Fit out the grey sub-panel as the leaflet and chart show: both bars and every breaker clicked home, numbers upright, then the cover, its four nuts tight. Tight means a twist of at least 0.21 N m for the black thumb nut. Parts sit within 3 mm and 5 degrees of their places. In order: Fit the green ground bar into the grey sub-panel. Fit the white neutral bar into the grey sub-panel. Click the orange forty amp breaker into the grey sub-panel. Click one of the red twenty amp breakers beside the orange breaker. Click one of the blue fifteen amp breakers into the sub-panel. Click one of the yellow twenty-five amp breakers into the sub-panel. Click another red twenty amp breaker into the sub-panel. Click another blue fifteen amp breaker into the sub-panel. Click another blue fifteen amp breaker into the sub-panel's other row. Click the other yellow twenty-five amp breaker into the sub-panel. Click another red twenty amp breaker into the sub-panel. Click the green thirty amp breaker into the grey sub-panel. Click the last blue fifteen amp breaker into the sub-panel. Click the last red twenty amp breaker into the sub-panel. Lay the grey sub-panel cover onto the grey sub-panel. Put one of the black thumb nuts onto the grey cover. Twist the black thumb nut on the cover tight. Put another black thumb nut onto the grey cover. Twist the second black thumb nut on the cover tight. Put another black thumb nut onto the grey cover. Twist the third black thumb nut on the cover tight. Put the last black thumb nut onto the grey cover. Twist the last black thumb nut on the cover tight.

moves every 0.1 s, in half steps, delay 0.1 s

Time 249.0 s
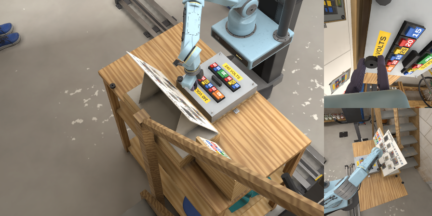C556 R518873523512599495544499590025e525806607

R563514398498476501500
R554518413500480500500
R539518439499486498500
R522516464497492499500
R508510483498496501500
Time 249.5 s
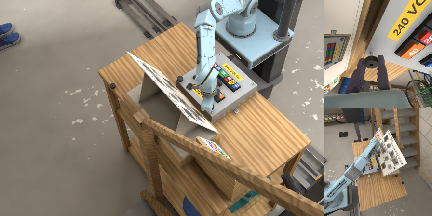C556 R532877500514599497527500596025e534820583

R504506494
hold
hold
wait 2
R500502500
R501506502
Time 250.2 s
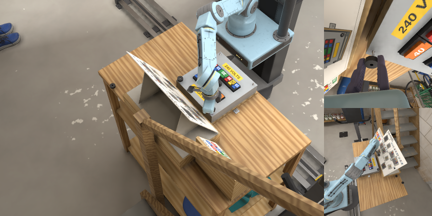C556 R533878498513599496526500597025e535822581

R501510502
R498512501
R500514500
R500514500
R500518500
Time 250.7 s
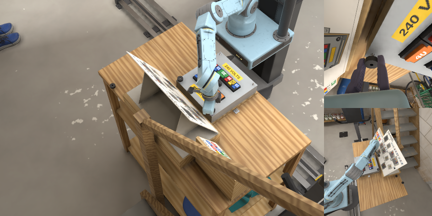C556 R533881499513599496526500597025e535822581

R500514500
R500506500500504500500
R502506499500528500500
R504506498500554500500
R507506495500578500500e523472507
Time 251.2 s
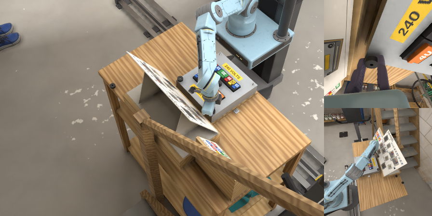C556 R534883499513599495539500592025e534822582

R508506494499592498500e549456503
R508506492499596498500e564456496
R505504491500596500500e556468493
R504504489500594500500e544480492
R502504490500594500500
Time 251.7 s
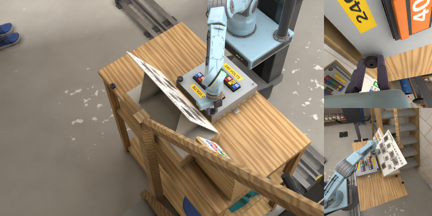C556 R535883497504599487595500530025e546813582

R500504489500596500500
R500504489499598498500
R497504488499600498500
R495504489499604498500
R493504490499608498500
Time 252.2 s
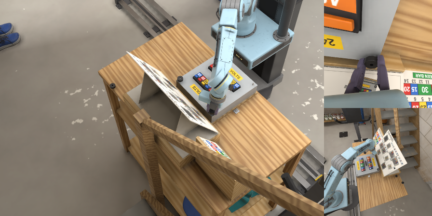C556 R535883494492599489582500442025e557812577

R492504492499610498500
R491504493497612499500
R489504496497612499500
R490504498497612499500
R491504500497610499500
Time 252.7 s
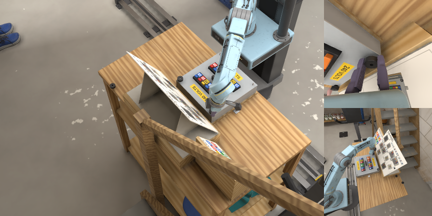C556 R532883493486599502491501400025e565820569

R492504501497608499500
R495504502497592499500
R496504502497572499500
R498504501497542499500
hold
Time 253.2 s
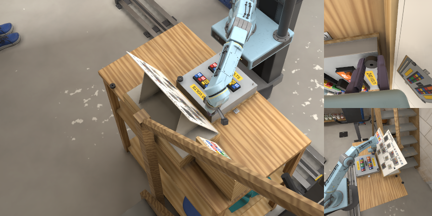C556 R530883494492599512420501440025e565829563

hold
R503504497498500501511
hold
hold
hold
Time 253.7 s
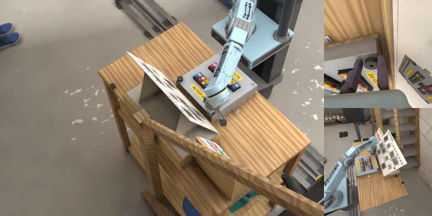C556 R530884494492599512418500442036e565830563

R501498497497498499500
R498498495491480493500
R494496492486458489500
R499496492488430488500
R509500492493406488500
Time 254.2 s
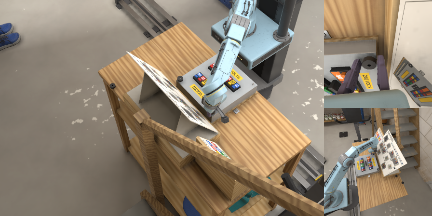C556 R529883492496600504434500425036e563827565

R515500494497394493500
R515500495499390498500
R517500499500390500500
R515500504501390502500
R515500509501390502500
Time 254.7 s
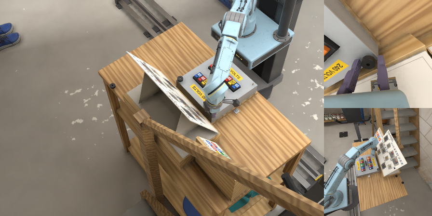C556 R533883491500600500529500404036e559824568

R515500509500392500500
R510500513500392500500
R508500514501392502500
R505498515501392502500e477484521
R501500517500390500500e472486521
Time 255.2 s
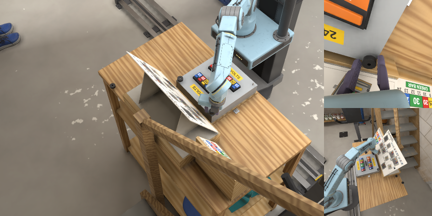C556 R536883494500600500597500477036e556819572

R496502517500392500500
R496500515501396502500
R493500514501398502500
R490500511500398500500
R489500509500402500500
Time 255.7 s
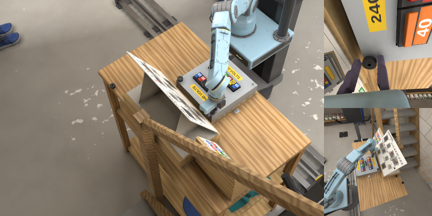C556 R535883499500600500571500570036e550816577

R488500503500414500500
R488500497500430500464
R491502493500460500500
R497500497500486500500
hold
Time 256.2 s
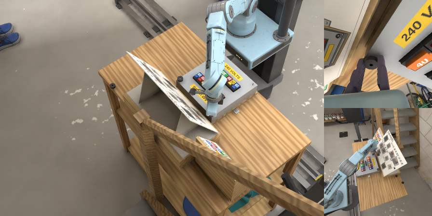C556 R533883499500600500517500599025e545817578

hold
hold
R499500498500504500500
R501500497500522500500
R503500497500546500500
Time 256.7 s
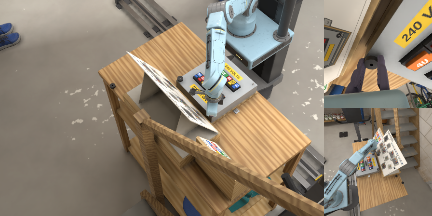C556 R533883499500600500519500598025e545817578

R507500495500572500500
R508500492500592500500
R507500491499602498500
R506500489499606498500
R503500488499606498500
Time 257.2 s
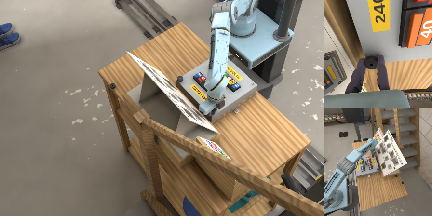C556 R535883498500600500582500557025e550817577

R501500487497606499500
R498500486497606499500
R496500486499610498500
R494500485499612498500
R490500487497612499500e508514488
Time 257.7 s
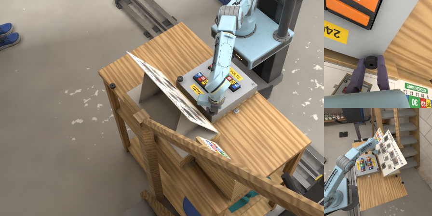C556 R535883495500600501592500461025e556818573

R489500490497612499500
R487500490497612499500
R486500493497612499500
R485500496497612499500
R484500498497612499500
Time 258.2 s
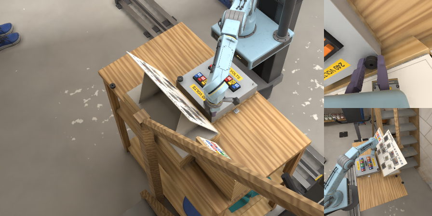C556 R533883493500600501513501401025e559822569

R486500502498612501500
R486500504498610501500
R489500505498596501500
R492500506498572501500
R493500503498544501500
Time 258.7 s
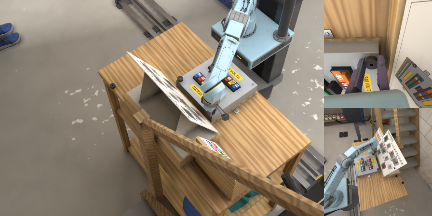C556 R530884493500600501427501432025e562823568

R496500502498518501500
hold
hold
R498500501498502501511
hold
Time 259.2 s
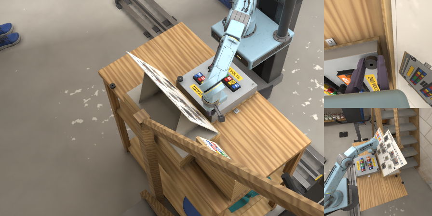C556 R530884494500600500418501442025e563823568

hold
hold
R499498498500492500500
R499498492500472500500
R499500487500448500500
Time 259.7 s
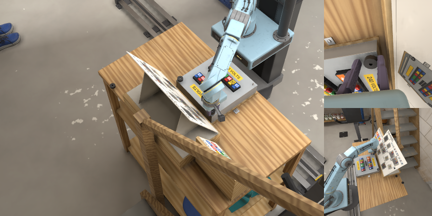C556 R529883494500600500421500438036e563822568

R505502487501418502500
R511502491501400502500
R515500495500394500500
R517500499500390500500
R516500502501390502500
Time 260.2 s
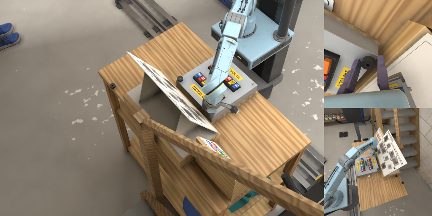C556 R532883491500600500495500400036e560824568

R515500504501392502500
R514500507500392500500
R512498512500392500500
R510500513501392502500
R508500514501392502500
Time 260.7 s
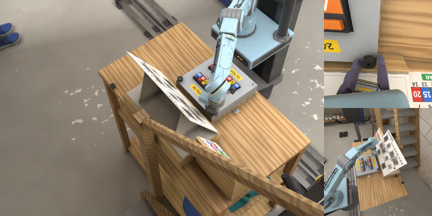C556 R536883493500600500584500446036e557821571

R503500516500390500500
R499500518500392500500
R496500517501394502500
R495500513501394502500e471492519
R492500512500396500500
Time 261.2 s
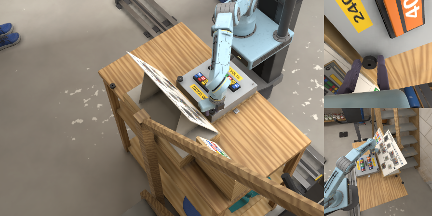C556 R536883497500600500590500544036e553816576

R488500512500398500500
R488500507500404500500
R489500500500422500500
R489502494500442500464
R493500494500472500500
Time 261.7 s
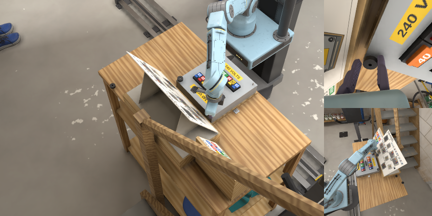C556 R533884499500600500525500597036e546817579

R497500497500492500500
hold
hold
hold
R497500499498508501500
